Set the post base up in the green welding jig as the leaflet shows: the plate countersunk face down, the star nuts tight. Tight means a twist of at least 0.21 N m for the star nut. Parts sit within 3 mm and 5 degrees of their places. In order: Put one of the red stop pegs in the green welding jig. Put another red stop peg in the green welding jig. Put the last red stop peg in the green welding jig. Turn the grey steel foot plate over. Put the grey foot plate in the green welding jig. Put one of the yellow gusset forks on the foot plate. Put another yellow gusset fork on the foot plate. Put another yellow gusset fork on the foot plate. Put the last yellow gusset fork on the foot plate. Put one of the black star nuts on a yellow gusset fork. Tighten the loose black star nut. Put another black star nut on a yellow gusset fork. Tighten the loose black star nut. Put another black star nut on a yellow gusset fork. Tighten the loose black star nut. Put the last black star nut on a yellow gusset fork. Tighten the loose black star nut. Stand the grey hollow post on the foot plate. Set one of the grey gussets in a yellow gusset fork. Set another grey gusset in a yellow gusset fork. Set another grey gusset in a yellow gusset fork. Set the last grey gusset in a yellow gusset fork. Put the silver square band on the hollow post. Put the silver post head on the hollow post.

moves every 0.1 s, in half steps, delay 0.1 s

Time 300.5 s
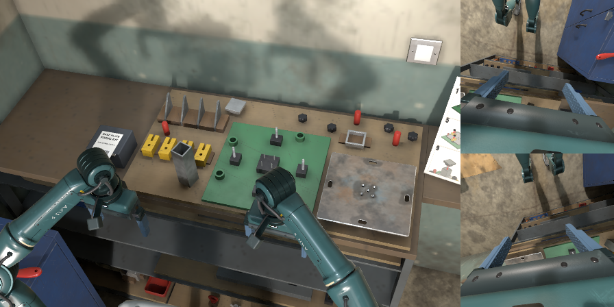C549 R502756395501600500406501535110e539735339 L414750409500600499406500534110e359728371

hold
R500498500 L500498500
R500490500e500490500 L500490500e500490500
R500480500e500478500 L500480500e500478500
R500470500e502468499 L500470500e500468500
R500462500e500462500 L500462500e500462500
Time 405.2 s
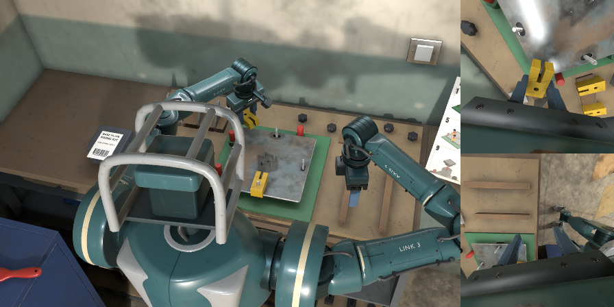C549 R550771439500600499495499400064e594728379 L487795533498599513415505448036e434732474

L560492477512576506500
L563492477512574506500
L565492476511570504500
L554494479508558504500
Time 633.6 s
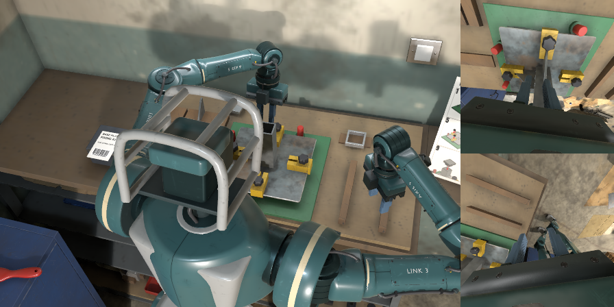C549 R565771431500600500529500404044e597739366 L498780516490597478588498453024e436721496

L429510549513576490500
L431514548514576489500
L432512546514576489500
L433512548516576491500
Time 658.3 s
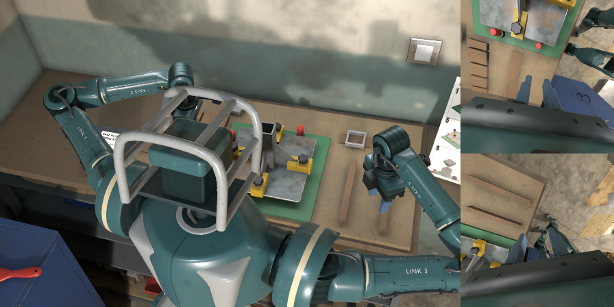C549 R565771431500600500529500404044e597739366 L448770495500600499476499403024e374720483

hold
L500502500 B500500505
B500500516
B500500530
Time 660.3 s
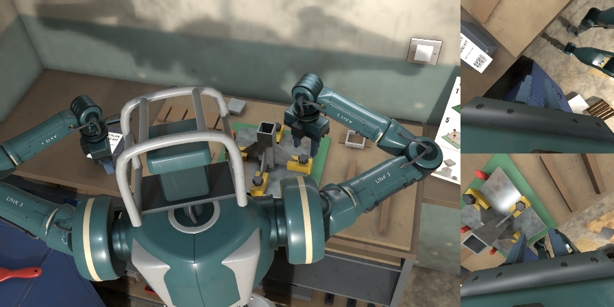C549 R526771476500600500574500433044e586739437 L392770471500600499529499404024e335720423

hold
R510508510500508500530
R523518523500516500500
R536530538500524500500
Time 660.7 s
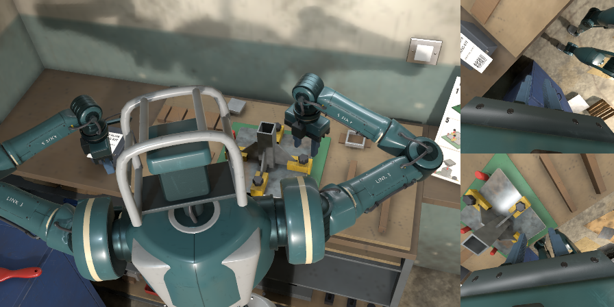C549 R526771477500600500573500431046e586739437 L392770471500600499529499404024e335720423

R545538549500532500500
R550544553500538500500
R552544556500538500500
R552544556502538499500
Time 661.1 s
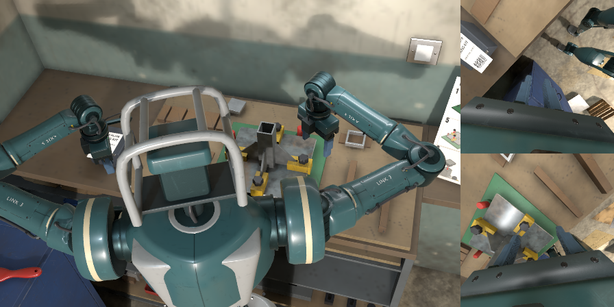C549 R534778485500600499559500419074e587741435 L392770471500600499529499404024e335720423

R552544556502538499500
R552544556502540499500
R553544557500540500500
R552546559500538500500
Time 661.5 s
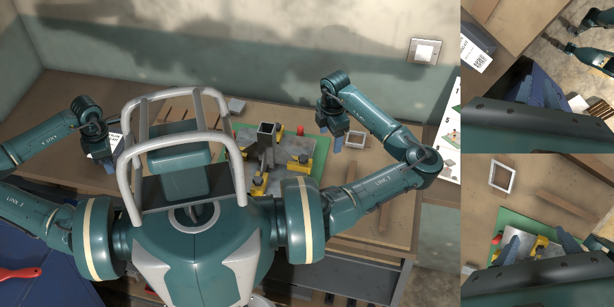C549 R547789498500600499530499404074e586744435 L392770471500600499529499404024e335720423

R551544557502538499500
R551544557502538499500
R552544556502538499500
R549544555502538499500
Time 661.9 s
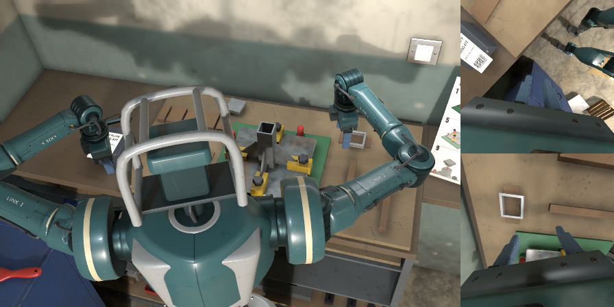C549 R558799511500600499501499400074e583747440 L392770471500600499530499404024e335720423

R547540552502536499500
R537532542503528500500
R526522531503520500500
R513510518502510499500
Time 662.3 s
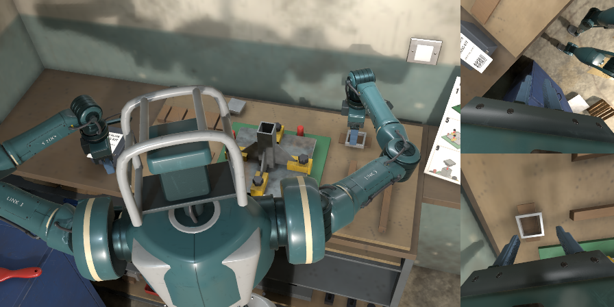C549 R568807521500600499476499403074e577750447 L392770471500600499530499404024e335720423

hold
R498500501500500500500
hold
hold
R500510500
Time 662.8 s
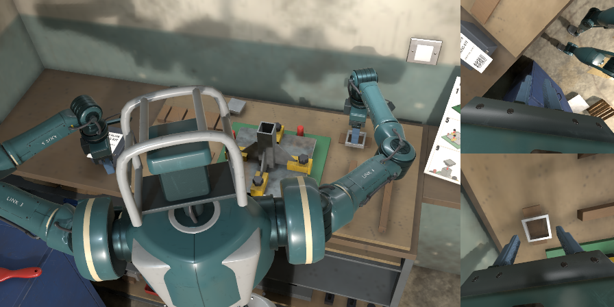C549 R570809523500600499471500404074e575751448 L392770471500600499530499404024e335720423

R500522500500502500500
R500530500
R502532499
R502528499
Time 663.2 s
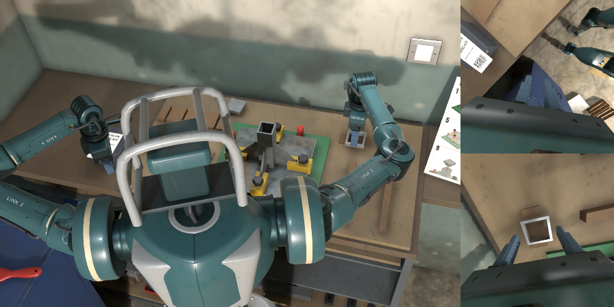C549 R570813523500600499471499404074e575752448 L392770471500600499530499404024e335720423

R500522500
R500512500
hold
hold
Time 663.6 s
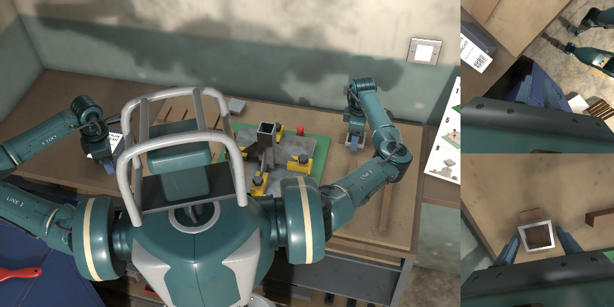C549 R570818523500600499471499404074e574754449 L392770471500600499529499404024e335720423

hold
R500500500500500500460
R500500500500500500460
R500500500500500500460
R500500500500500500460
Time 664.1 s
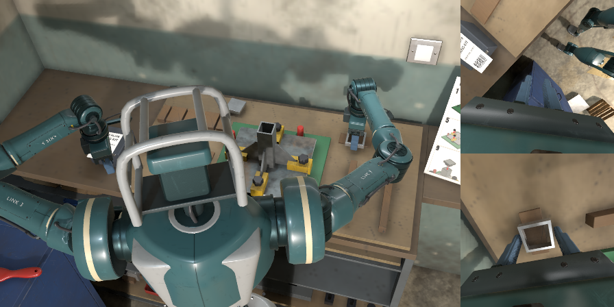C549 R570818523500600499471500404062e574754448 L392770471500600499530499404024e335720423

R500500500500500500490
R500500500500500500490
R498490501500500500490
R497472500
R490448497502494499500
